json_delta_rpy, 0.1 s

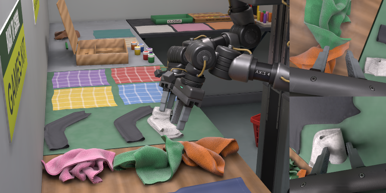R 329 -87 825, 35 36 -86, -61 -62 -50, 39. L 375 246 916, 31 3 -95, 10 -99 0, 37. Base. Camera 705 1404 1437, -18 -92 -34, -98 20 -1

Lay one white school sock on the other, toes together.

{"right": {"position": {"x": 0.9, "y": -0.1, "z": -1.4}, "grip": 0.28}}
